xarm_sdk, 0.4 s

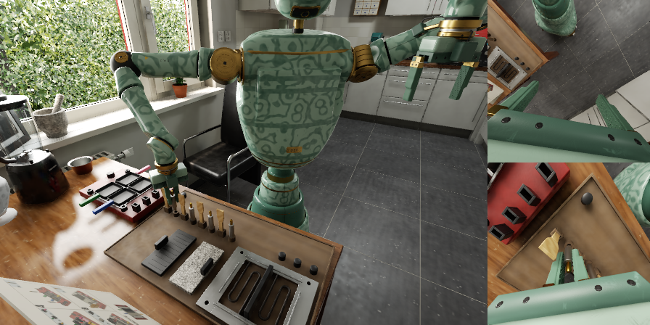R 244 -442 79, 0 0 -100, -41 91 0, 15. L 404 232 454, 0 0 -100, 0 100 0, 110. Base. Camera 925 -272 595, -87 9 -49, 11 99 0
right.set_servo_cartesian([243.8, -441.9, 78.7, 179.9, 0.0, -155.7])
right.set_gripper_position(117)
left.set_servo_cartesian([404.4, 232.1, 453.7, -179.8, 0.1, -180.0])
left.set_gripper_position(850)
base.move(0.0, 0.0, 0.0)

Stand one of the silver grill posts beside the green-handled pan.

right.set_servo_cartesian([239.3, -454.9, 173.3, 179.8, 0.0, -156.0])
right.set_gripper_position(2)
left.set_servo_cartesian([404.2, 232.2, 453.8, -179.8, 0.1, -180.0])
